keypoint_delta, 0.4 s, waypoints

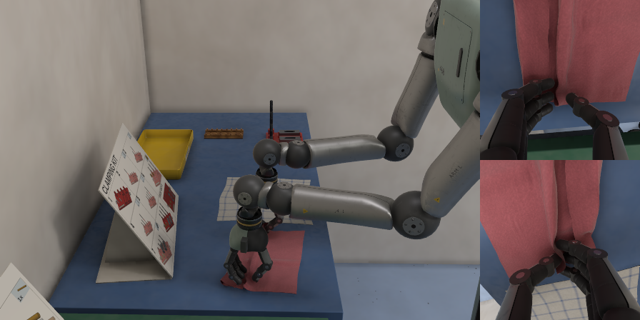R 56 833 1288, -2 100 1, -97 -3 25, 0, tips 0 -6 142, 23 3 144, 0 12 147, -23 3 144. L 6 830 1077, -2 100 0, 96 2 -27, 18, tips 0 18 144, 23 -17 147, 0 -17 146, -23 -18 146. Base. Camera 1699, -1 43 90, 100 2 0

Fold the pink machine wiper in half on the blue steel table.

R499500501502499499502500499t500506497i500499499m500491497r500499500 L503500499511500498494501502t500505501i500497500m500497500r500497500 B500500500
